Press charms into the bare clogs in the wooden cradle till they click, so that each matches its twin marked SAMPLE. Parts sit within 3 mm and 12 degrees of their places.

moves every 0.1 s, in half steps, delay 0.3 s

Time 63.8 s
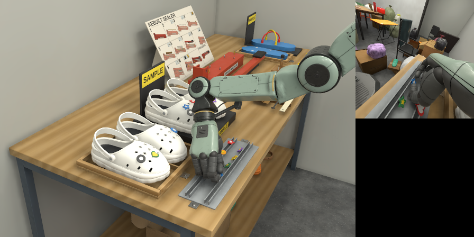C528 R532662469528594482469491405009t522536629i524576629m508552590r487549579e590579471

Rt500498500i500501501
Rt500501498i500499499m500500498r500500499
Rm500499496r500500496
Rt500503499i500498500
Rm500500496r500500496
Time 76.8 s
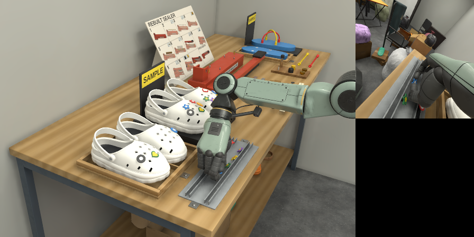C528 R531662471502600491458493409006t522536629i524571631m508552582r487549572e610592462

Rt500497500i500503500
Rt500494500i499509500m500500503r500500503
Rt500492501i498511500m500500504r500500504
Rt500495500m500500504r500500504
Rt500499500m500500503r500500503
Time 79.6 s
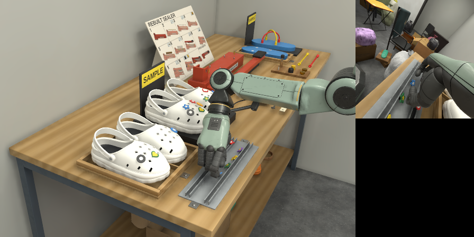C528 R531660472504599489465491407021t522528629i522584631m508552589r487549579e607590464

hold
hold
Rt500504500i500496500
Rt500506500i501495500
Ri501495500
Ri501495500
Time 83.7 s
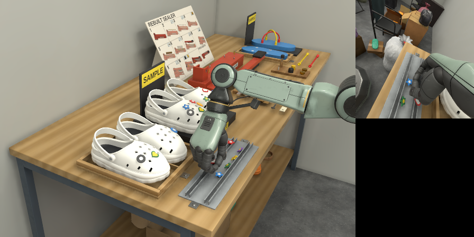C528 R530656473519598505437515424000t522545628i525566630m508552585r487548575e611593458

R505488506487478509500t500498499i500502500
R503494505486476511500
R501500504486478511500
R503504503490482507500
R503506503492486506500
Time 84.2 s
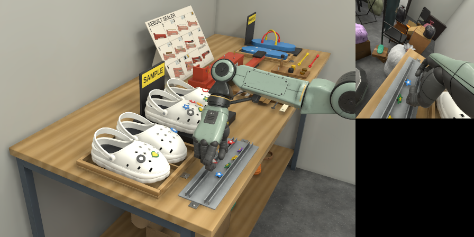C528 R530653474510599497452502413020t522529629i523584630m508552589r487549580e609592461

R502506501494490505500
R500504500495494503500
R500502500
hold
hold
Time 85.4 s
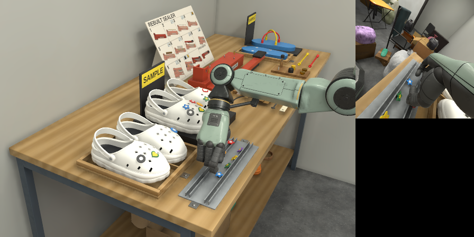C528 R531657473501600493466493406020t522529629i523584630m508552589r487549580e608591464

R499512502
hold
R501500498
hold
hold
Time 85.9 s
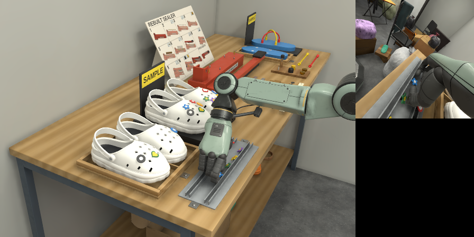C528 R531662471499600496466496406020t522529629i523584630m508552589r487549580e611592461

Rt500502500i500499500
Rt500505500i500495500
hold
Ri500495500
Ri501495500
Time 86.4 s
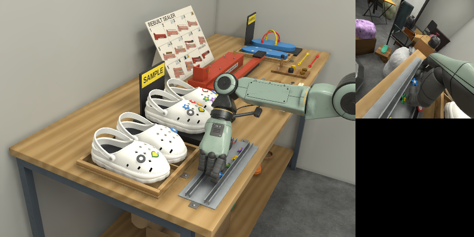C528 R531662471499600496466496406019t522530629i523583630m508552589r487549580e611592461

Rt500501500i501495500
Rt500502500i501495500
Rt500503500i500495500
Rt500504500i500495500
Ri500495500
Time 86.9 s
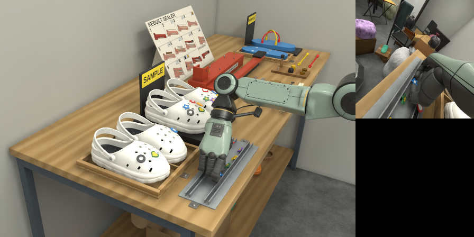C528 R531662471498600496466496406011t522534629i524576631m508552589r487549580e611592461

Rt500499499i500499499
Rt500500499i500498498m500500498r500500498
Rm500500496r500500496
Rt500503499i500498499
Rm500500496r500500497
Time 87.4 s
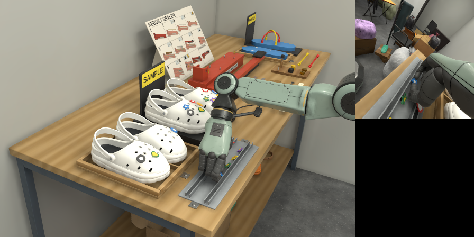C528 R531662471498600496466496406007t522536629i524572631m508552589r487549580e611592461

Rm500500497r500501497
hold
Ri500497500m500500498
R501494498
R501488496500498500500
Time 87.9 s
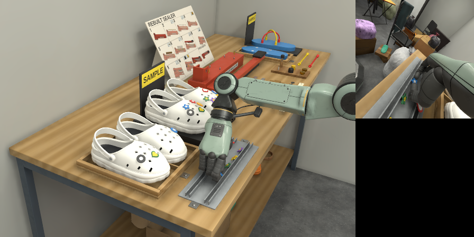C528 R531662471498600496466496406006t522537628i524572630m508552583r487549574e611592461

R505486489498494499500
R508486481498492501500
R509486476498492501500
R509488476498494499500t502502499i501497498
R506492481498494499500
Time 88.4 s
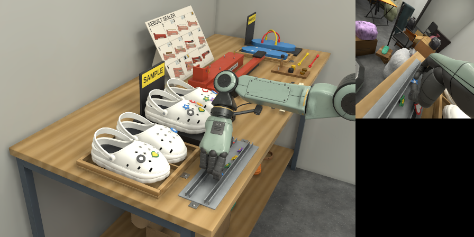C528 R532660469498600495468495405005t521537628i524571631m508552582r487550573e611593460

R505500483498494499500
R503500490
R501500496
hold
hold
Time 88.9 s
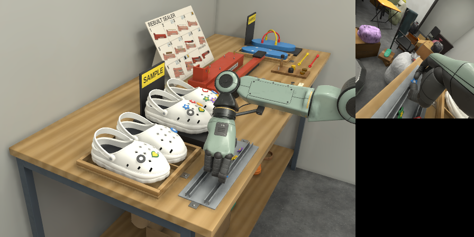C528 R534658464499600494474494404005t523537628i524571631m508552582r487550573e613593458

hold
hold
R500502500
R502506501
R502506501
R500506500
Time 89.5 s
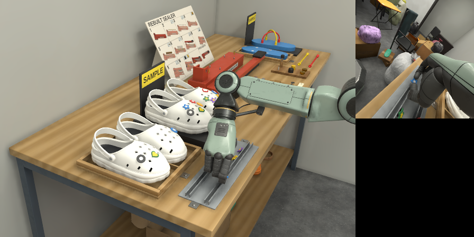C528 R534658463499600494474493404005t523537628i524571631m508552582r487550573e613594458

R500506500
R500506500
R500508500
hold
hold
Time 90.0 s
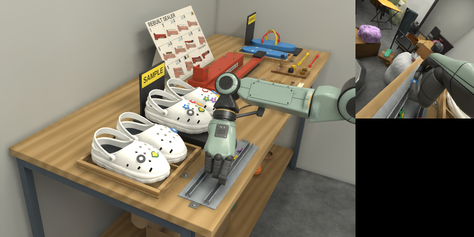C528 R534659464499600494474493404005t523537628i525571630m508552582r487550573e613593458

Rt500501500
Ri500499500
Rt500499500i500501500
hold
Rt500498500i500501500
Ri500501500
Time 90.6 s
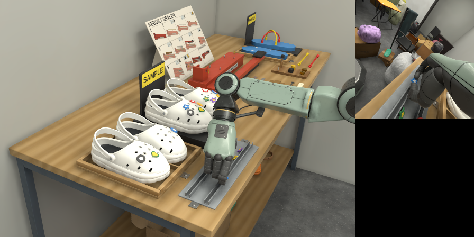C528 R534659464499600494474493404005t523538628i525571630m508552582r487550573e613593458

Rt500496500i500503500
Rt500492502i499510500m500500502r500500502
Rt499490502i498511500m500500505r500499504
Rt499495500m500500506r500499505
Rt499498500m500500505
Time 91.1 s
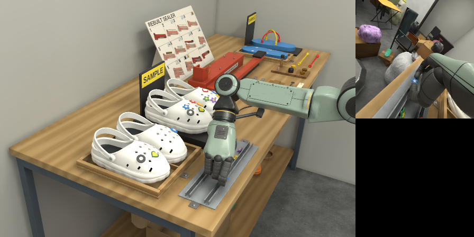C528 R534660464499600494474493404009t523535627i525573630m508552582r487550573e613593458

Rr500500502
hold
Rr500500501
Rm500500501
Rt500501500
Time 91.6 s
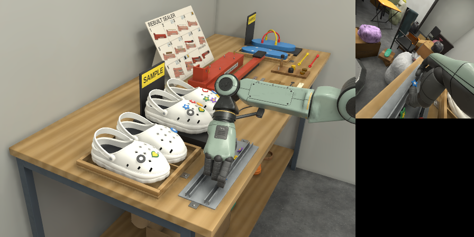C528 R534660464499600494474493404022t522527629i523584630m508552589r487549579e613593458

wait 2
R500498500499504502500
R500496500500510500500
R502496501500518500500
R502494501500524500500
R502494499500528500500
R502492501500532500500
R504492501500536500500
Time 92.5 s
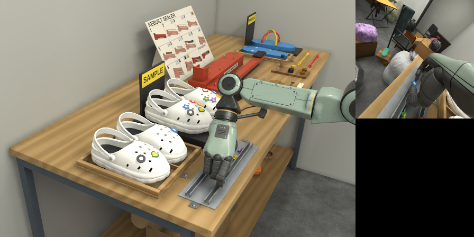C528 R534659464498600494467493406021t522528628i523584630m508552590r487549580e615594457

R502494501500536500500
R502494501500536500500
R502494501500536500500
R502494499500536500500
R502494499502536501500
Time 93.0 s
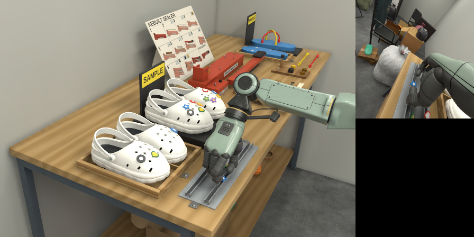C528 R534657464497600494439493421021t522528628i523584630m508552590r487549580e625597452

R502494501502536501500
R502494501500536500500
R502494499500536500500
R502494499500536500500
R502494501500536500500
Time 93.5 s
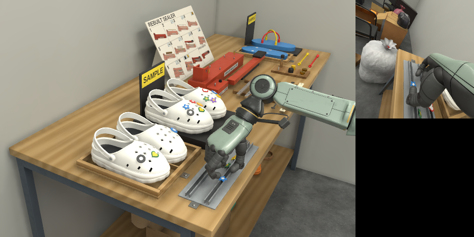C528 R535656464495600496415494447021t522528628i523584630m508552590r487549580e636599445

R502494501502536501500
R502494499502536501500
R502494499500536500500
R504494501500536500500
R502494501500536500500
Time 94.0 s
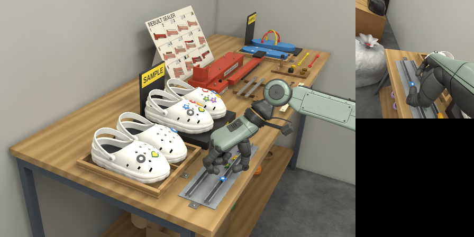C528 R536654464495600498402495480021t522528628i523584630m508552590r487549580e645599440

R502494499500536500500
R502494501502538501500
R502496501501538498500
R502496501501536498500
R502496501500536500500
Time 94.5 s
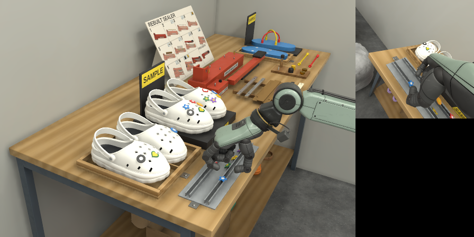C528 R536652464495600500401495515021t522528628i523584630m508552590r487549580e652599439

R502500499500536500500
R502504499501536498500
R502504501501534498500
R502506501500530500500
R500508500500524500500
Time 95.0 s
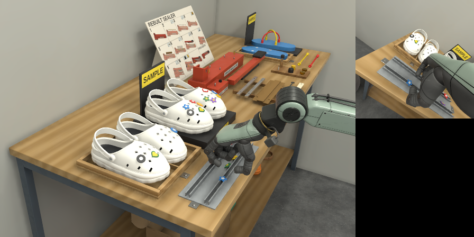C528 R537651464496600502413495549021t522528628i523584630m508552590r487549580e653599440

R500506500500518500500
R500504500500512500500
hold
hold
hold
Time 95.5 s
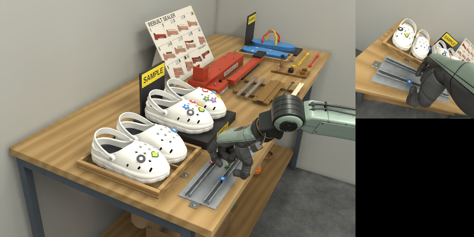C528 R537653465496600503429495570021t522528628i523584630m508552590r487549580e650599441

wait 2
R489516503500512500500
R480532505500520500500
R485532502501514498500
R496524501
R499514502
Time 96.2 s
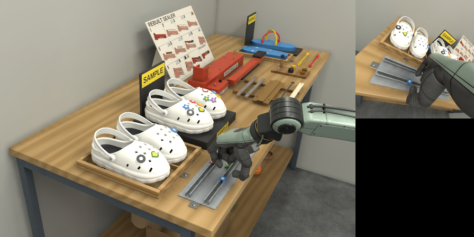C528 R537655465497600503433495574021t522528628i523584630m508552590r487549580e648599441

R502510501
hold
hold
hold
Rt500503500i500497500
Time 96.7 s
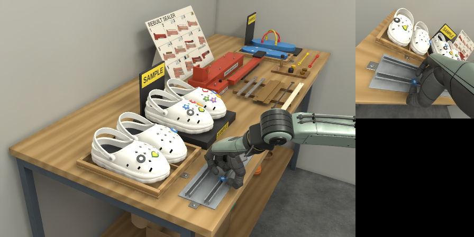C528 R535661465498600504438496578021t522528628i523584630m508552590r487549580e644599442

Rt500505500i500496500
Ri500496500
Ri500496500
Rt500502500i500496500
Ri500496500
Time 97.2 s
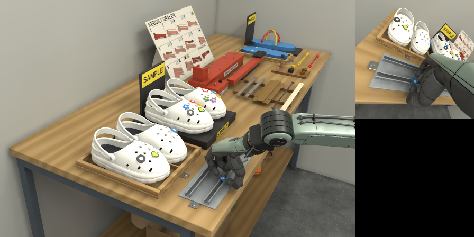C528 R535661465498600504438496578017t522531629i523582630m508552590r487549580e644599442

Rt500502500i500495500
Rt500503500i500495500
Rt500503500i500495500
Rt500503500i500495500
Rt500503500i500501500
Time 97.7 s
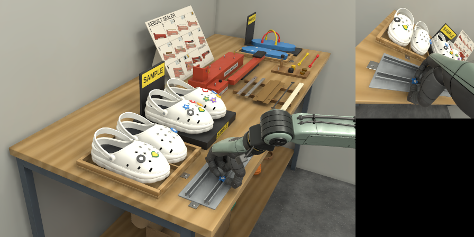C528 R535661465498600504438496578011t522535629i524576630m508552590r487549580e644599442

R500500500t500499500i500499500
Rt500501499i500497499m500500498r500500498
Rm500499496r500500496
Rt501502499i501496499
Rt501503499m500500496r500500496
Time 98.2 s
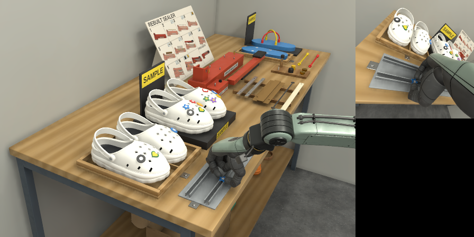C528 R535661465498600504438496578006t522537629i524573631m508552590r487549579e644599442

Rm500500496r500500497
Rm500500496r500501497
Rm500500497
R500498500m500501498r499501498
R498492501
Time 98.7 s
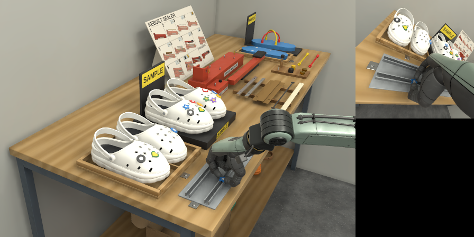C528 R534661465498600503438496578005t523538628i524571631m508552583r487549574e644599442

R489482501500498500500
R481474501502496501500t500503499i500496498m500501499
R470466502502492501500
R460462503504488499500t500502500
R449458502507482498500i500498500
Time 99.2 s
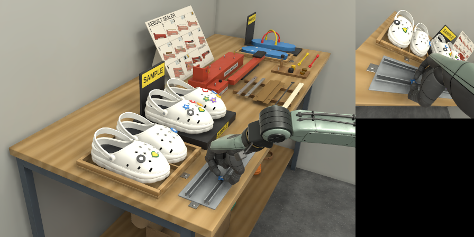C528 R533658465497600504437496578003t523539628i525569630m508553581r486550571e643599442

R443462502507474498500t500501501i500499501m500499510r501498509
R437466502509470498500t499504501i500497502
R435470502511468499500t499505501i500497501
R443474504511470499500t500505500i501496500
R468486503506482500500t500505500i500497500
